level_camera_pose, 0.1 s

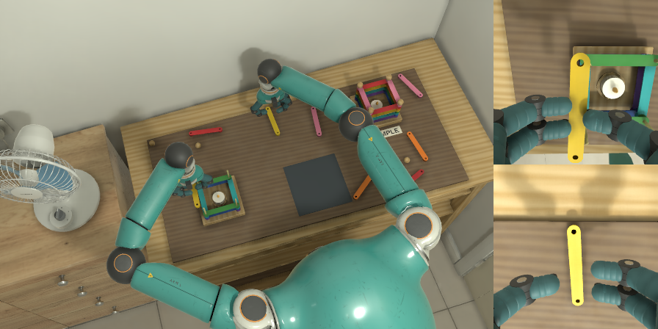R -22 1525 894, 0 100 1, 95 0 31, 27, tips 0 -23 130, 12 21 131, -12 22 131. L -256 1447 591, 0 100 0, 98 0 22, 9, tips 0 15 129, 12 -11 131, -12 -11 131. Base. Camera 1585, -6 91 42, 100 7 0
R495881474500600501595500531027t500500500i500500500m500500500 L436862398500600500598500522009t500500500i500500500m500500500 B500500500

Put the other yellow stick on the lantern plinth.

L434862397499600500597501526000t500498499i500501499m500501499
